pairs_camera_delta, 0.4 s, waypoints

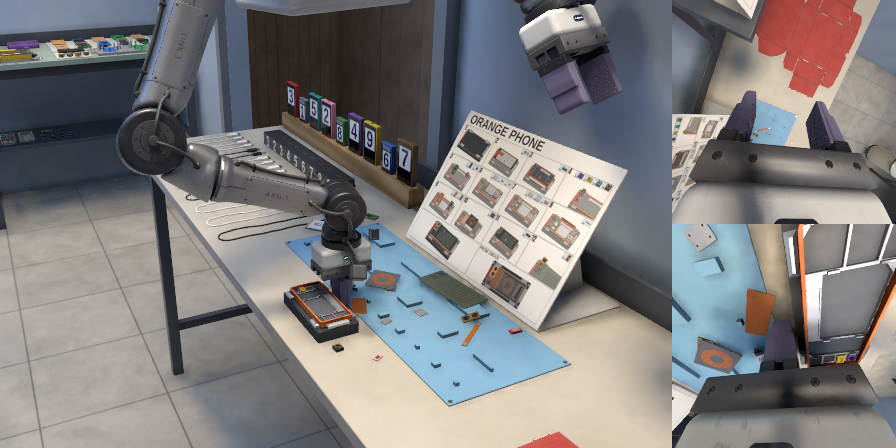R 9 126 1266, 0 92 40, -89 18 -41, 0. L 305 -157 853, 37 93 -5, -76 27 -59, 63. Base. Camera 645, 0 -91 -41

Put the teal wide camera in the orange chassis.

R: position x=-15 y=-10 z=+28 rotation rx=+0.1 ry=+0.0 rz=+0.0 | L: position x=+0 y=+0 z=+0 | base forward=+0 left=+0 turn_left=+0.0
